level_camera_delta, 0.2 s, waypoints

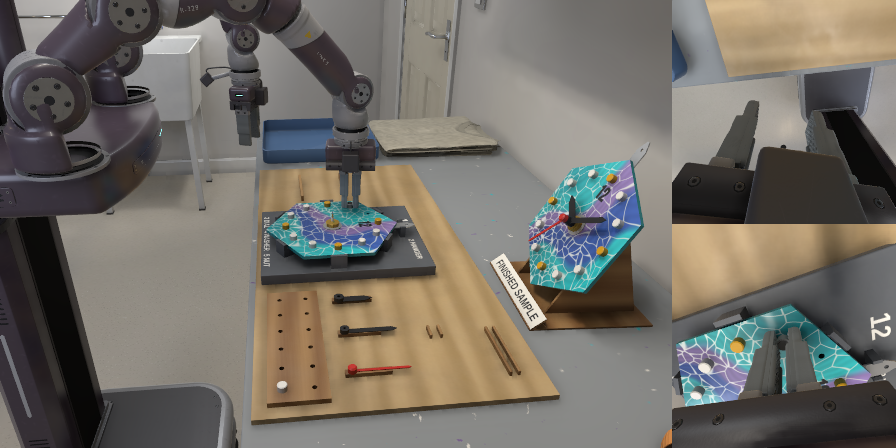R 30 459 999, 0 100 1, 100 0 -3, 11. L -201 400 1229, 0 100 0, -19 0 -98, 51. Base. Camera 530, 0 46 89, 100 0 0

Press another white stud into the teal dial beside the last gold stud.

R499510500500500500489 L501500500500500500500 B500500500
